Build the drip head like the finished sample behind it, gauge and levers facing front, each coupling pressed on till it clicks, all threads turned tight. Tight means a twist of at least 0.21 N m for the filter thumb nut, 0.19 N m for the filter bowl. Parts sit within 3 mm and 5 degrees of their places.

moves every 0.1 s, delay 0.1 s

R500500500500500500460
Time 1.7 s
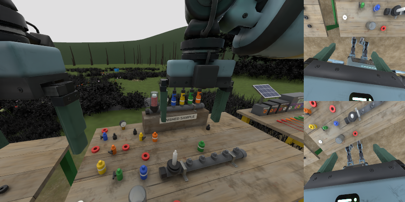C522 R523536302500600500600500501110e591506276 L460533279500600500600500501110e391508262

R500508500500500500460 L499507500
R500520499500500500460 L498519501
R501536499500500500471 L496536503
R501552499e513519508 L494551504
R501562498e513522509 L493560504
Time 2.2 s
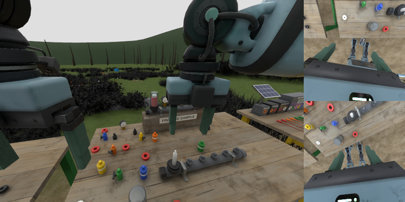C522 R523547302500600500600500501065e593509278 L459545280500600500600500501110e388512264

R501565497e512525510 L493562504
R501566497e508526511 L494553503
R501566497e505528512 L495538502
R501565497e503528512 L497521501
R502565497e500530512 L499509500
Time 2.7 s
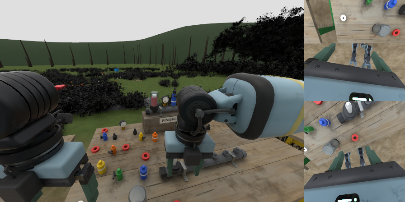C522 R523583301500600500600500501065e598523284 L455572281500600500600500501110e381525266

R502564498e500530511
R502564498500499500500e496530511
R501554498
R500539498
R500523498
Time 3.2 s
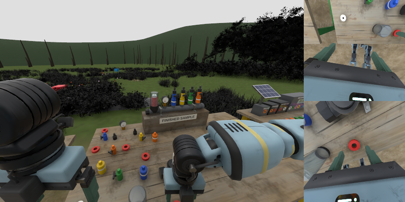C522 R524616300500600500600500501065e597539290 L455573282500600500600500501110e380526266

hold
R500501500
hold
hold
R500501500
R500507501
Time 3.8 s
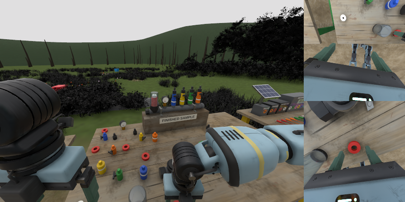C522 R524619300500600500600500501065e597542291 L455573282500600500600500501110e380526266

R500514501500501500500
R500516500
R500515500
R500509500
hold
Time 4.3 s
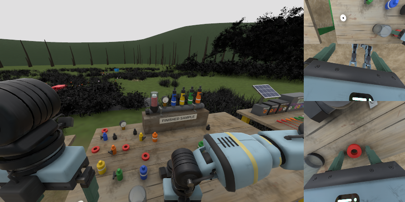C522 R524626300500600500600500500065e596546292 L455573282500600500600500501110e380526266

hold
R500500500500500500460
R500500500500500500460
R500500500500500500460
R500500500500500500460
R500500500500500500490
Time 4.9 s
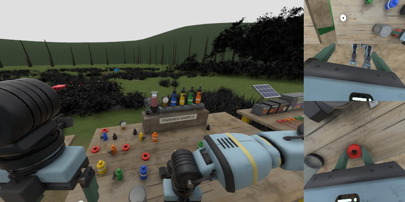C522 R524627300500600500600500500041e596547292 L455573282500600500600500501110e380526266

R500500500500500500490
R500500500500500500490
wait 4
R500490500
R500477501e502484497
R500461503
R500450507
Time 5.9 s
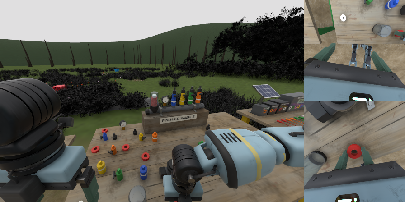C522 R524620300500600500600500500040e597544291 L455573282500600500600500501110e380526266

R501446516
R501448527500501500500
R502454536e494479496
R502460543500501499500e490484499
R502466548500501499500e485491503
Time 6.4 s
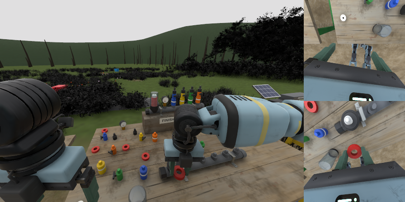C522 R524592313500600500600500500040e597531288 L455573282500600500600500501110e380526266

R503476547500502500500e484496505
R502493535
R501509519
R501511508
hold
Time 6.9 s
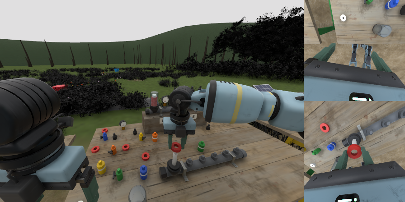C522 R525586331500600499600500498040e590530290 L455573281500600500600500501110e380526266

hold
hold
hold
R500506499
R500512498
R500515499
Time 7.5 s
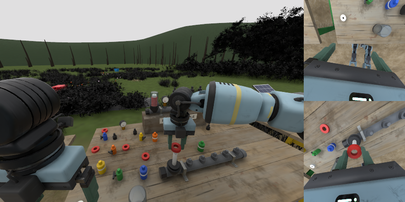C522 R525588331500600500600500498040e590531290 L455573282500600500600500501110e380526266

R500516500
R500521500
R500525499
R500528500
R500530499
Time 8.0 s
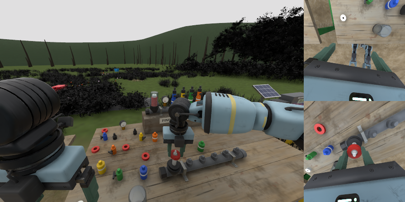C522 R525598331500600500600500497040e591536292 L455573282500600500600500501110e380526266

R500525499
R500517500e500506501
R500509500e498501501
hold
hold
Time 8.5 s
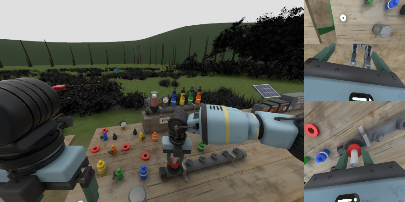C522 R525609331500600500600500497039e591541293 L455573282500600500600500501110e380526266

R500502500500500499515 L500500500
hold
hold
hold
hold
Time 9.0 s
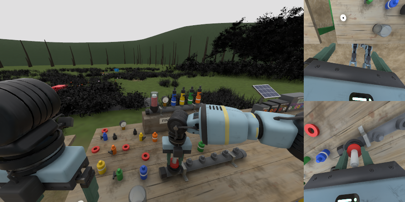C522 R525609331500600500600500497040e590541293 L455573282500600500600500501110e380526266

hold
R500497499
R499489499
R497481495
R489479481
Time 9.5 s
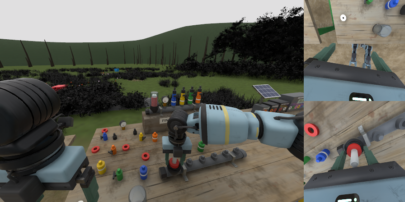C522 R525608331500600500600500497054e590540293 L455573282500600500600500501110e380526266

R479481466
R470489458
R464497461e479491504
R457501484e464496508
R453502511e453502510
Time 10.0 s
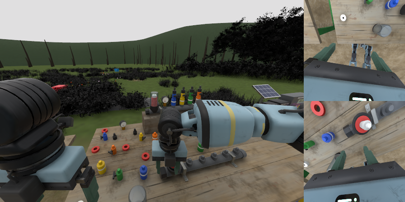C522 R513601314501600500600499497054e585534293 L455573282500600500600500501110e380526266

R457504529
R465505537
R477510530
R486512519
R494508510
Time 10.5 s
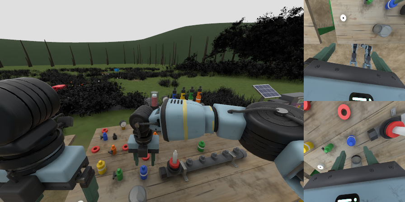C522 R492603325501600499600499497054e562539297 L455573281500600500600500501110e381526266

hold
R501500501
hold
hold
hold
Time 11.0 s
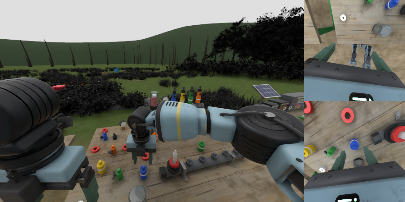C522 R491605328500600500600500497054e560541297 L455573281500600500600500501110e380526266

R501508499501500501500
R501517499
R501525499
R500529500500499500500
R500527500
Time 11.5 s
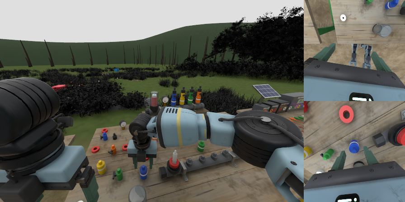C522 R491613328500600500600500497054e561544297 L455573281500600500600500501110e380526266

R500520500
R500511500
hold
hold
hold
R501500500500500500460
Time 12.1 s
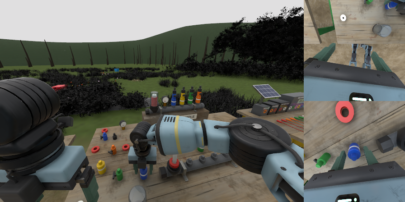C522 R491620328500600500600500498054e560549298 L455573281500600500600500501110e380526266

R501500500500500500460
R500500500500500500460
R500500500500500500463
hold
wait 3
R500489500
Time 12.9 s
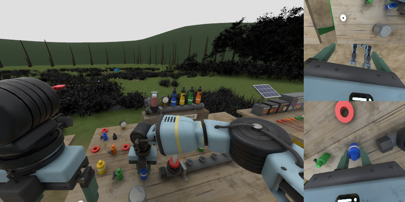C522 R491620328500600500600500498032e560549298 L455573281500600500600500501110e380526266

R503477503
R513467511e510481498
R525464519e515480498
R536471528
R544482533
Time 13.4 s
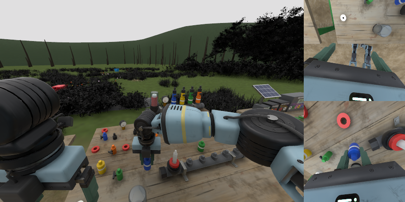C522 R497608332499600501600501498032e565542297 L455573281500600500600500501110e381526266

R551490532
R554491527
R557491517500500499500
R559491508
R559492498e545492485
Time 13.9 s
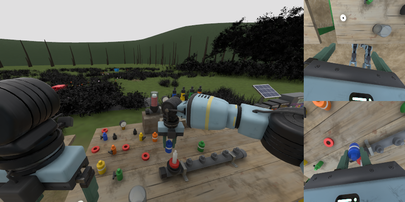C522 R524601347499600500600501498032e581541295 L455573281500600500600500501110e380526266

R558492490
R556494484
R552497482
R539503485
R524507491
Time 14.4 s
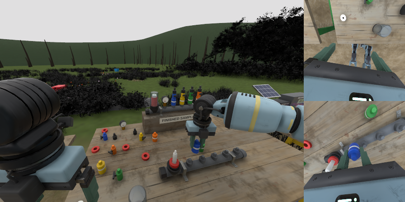C522 R555597342500600501600500498032e607539285 L455573281500600500600500501110e380526266

R511506496
hold
hold
hold
hold
R499505500
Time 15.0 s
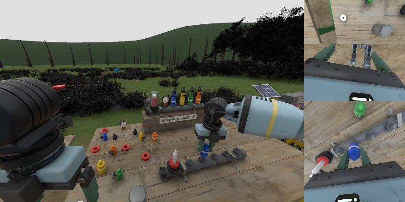C522 R561599340500600501600500498032e612540282 L455573281500600500600500501110e380526266

R499511499
R500514499
R500514500e499502501
R500514500
R500513500
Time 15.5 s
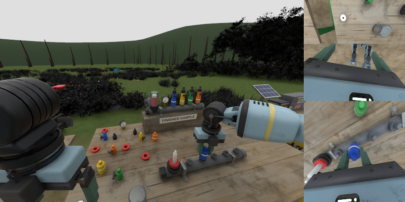C522 R561605340500600501600500498032e612541282 L455573281500600500600500501110e380526266

R500515500
R500519500
R500520500
R500520499
hold
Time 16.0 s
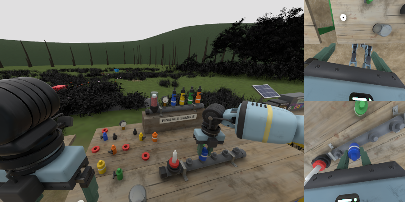C522 R561606341500600501600500498032e612542283 L455573282500600500600500501110e381526267

hold
R500509499
R500500499
R499498499499500500500
hold
hold
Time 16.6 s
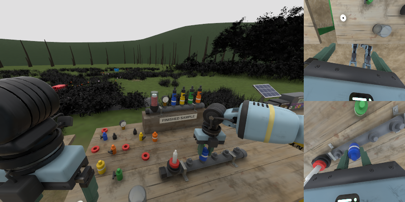C522 R561605339500600501600500498032e612542281 L455572281500600500600500501110e380526266

hold
R499497499499500500513
hold
hold
R500500500
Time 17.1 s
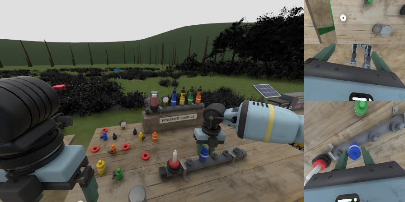C522 R561605339500600501600500498045e612542282 L455572281500600500600500501110e380526266

R501499501
R501489501
R502478505500502500500
R509476521500506500500
R517482539500511500500
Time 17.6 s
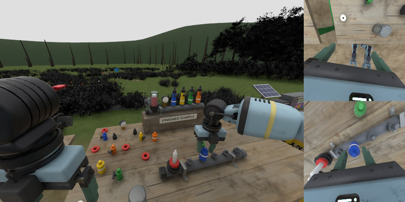C522 R562600340500600500600500497045e612540282 L455572281500600500600500501110e380526266

R521499546499513500500
R521514546500513499511
R517522536500511499500
R512521525501508499500
R507515513
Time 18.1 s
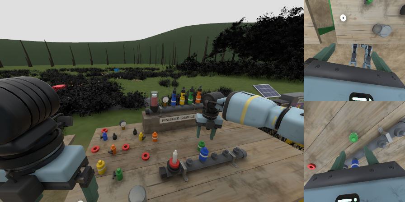C522 R571601362499600499597500476056e598544290 L455573281500600500600500501110e380526266

hold
R500502501500500500500
hold
hold
hold
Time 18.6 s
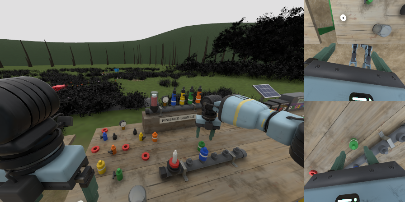C522 R573604366500600500596500472056e595547292 L455572281500600500600500501110e380526266

hold
R499508500
R498517501e498504500
R498526501
R500529500
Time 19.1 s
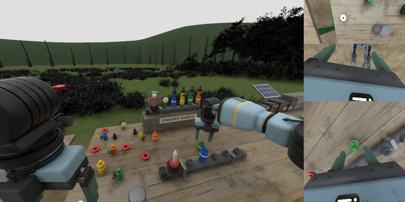C522 R572609366500600500596500472056e595548292 L455573281500600500600500501110e380526266

R501528499
R501520500501500500500
R500511500
hold
hold
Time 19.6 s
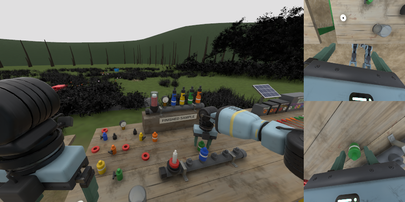C522 R572620366500600500596500472056e594554293 L455573281500600500600500501110e380526266

hold
R500500500500500500460
R500500500500500500460
R500500500500500500460
R500500500500500500463
hold
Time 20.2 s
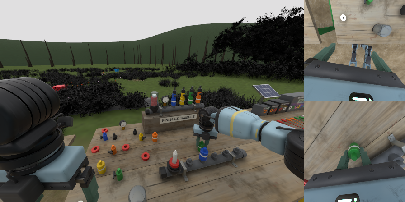C522 R572620366500600500596500472032e594554293 L455573281500600500600500501110e380526266

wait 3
R500491500
R501480499
R507468494500499500500
R515462488500498500500
R526463481500496500500
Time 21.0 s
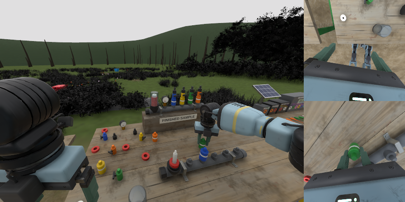C522 R573613365500600500596500473032e597550291 L455573281500600500600500501110e381526266

R534470474499495500500
R538479471499494500500
R536486472499494500500
R527496479499496500500
R517502487499497500500
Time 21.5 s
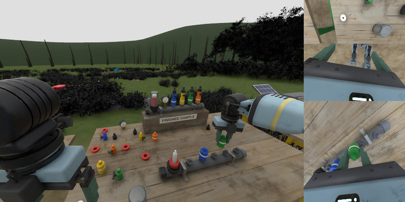C522 R591598352500600501598500482032e616542279 L455573281500600500600500501110e380526266

R508504494
R502502498
hold
hold
hold
R499506500e499499501
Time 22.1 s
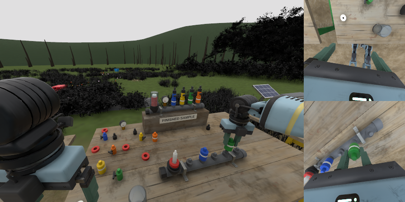C522 R595599348500600500599500485032e620543275 L455573281500600500600500501110e380526266

R499511500
R499513500
R500514500
R500514500
R500514500
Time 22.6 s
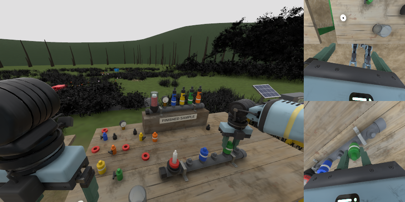C522 R595604348500600500599500485032e620544276 L455573281500600500600500501110e380526266

R500515500
R500519499
R500519499
R500519499
hold
hold
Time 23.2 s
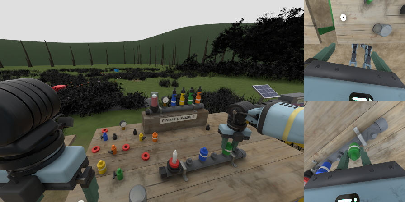C522 R595606349500600501599500485032e621545277 L456573282500600500600500501110e381526267

R500509499
R500500499
R500498499
hold
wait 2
R499498500500500500513
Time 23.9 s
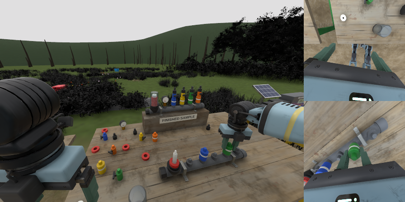C522 R595606348500600500599500485032e621545275 L455573281500600500600500501110e380526266

hold
hold
hold
R501499500 L499501502500500500460
R500491500 L496505509500500500460
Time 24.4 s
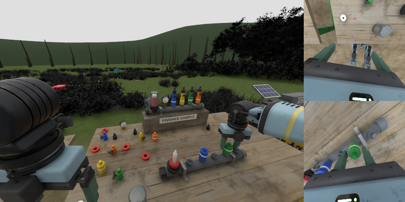C522 R595605348500600501599500485045e621545276 L455573281500600500600500501110e380526266

R500480500 L491510519500500500460
R500465500500503500500 L485516532500500500472
R500454500500505500500e495478499 L481521542e494516501
R499449501499507500500 L478524547e495515501
R500450501499509499500 L477525550e498516504
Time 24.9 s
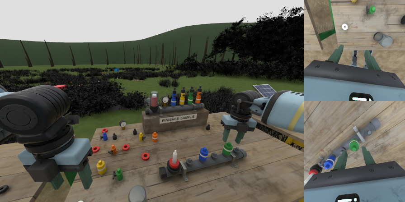C522 R595591348500600501598500481045e620539275 L449579294500600500600500501065e378532266

R500461500500509500500 L477525551e500515506
R500474500500507500500 L477525551
R500487500 L477525552
R500497500 L477526552
L477526552e512513515
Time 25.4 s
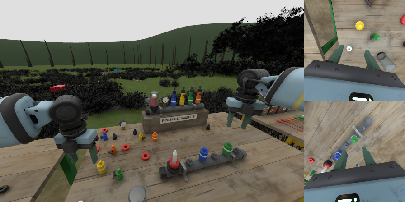C522 R595573348500600500595500469045e616531275 L436593321500600499600500501065e379540270

L478526551501500499500e515510516
L478526551
L478526551
L479526548
L481525544
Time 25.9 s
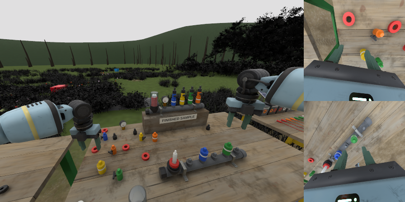C522 R595573348500600500595500469045e616531275 L423608348501600499600499501065e388548280

L486523534
L491519522
L496511512
hold
L500500501
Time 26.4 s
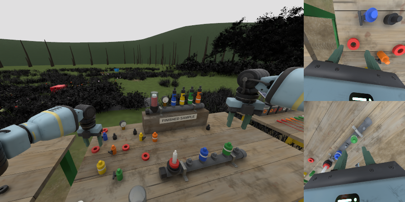C522 R595573348500600500595500469045e616531275 L416619363500600499600500501065e401556288

hold
hold
L499509501501500500500
L497518501
L497522501e502508501
L499519501
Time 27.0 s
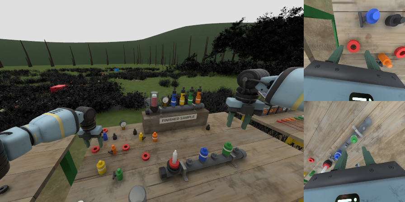C522 R595573348500600500595500469045e616531275 L415623364500600500600500501065e401558288

L500511501
L500504500
hold
hold
L500500500500499500460
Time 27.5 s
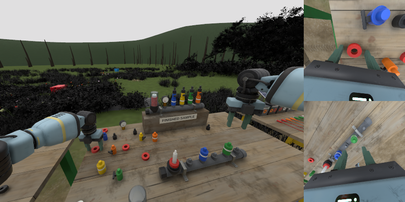C522 R595573348500600500595500469045e616531275 L415628364500600500600500501065e402560289

L500500500500499500460
L500500500500500500460
L500500500500500500460
L500500500500500500490
L500500500500500500490
L500500500500500500490
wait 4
L501490500
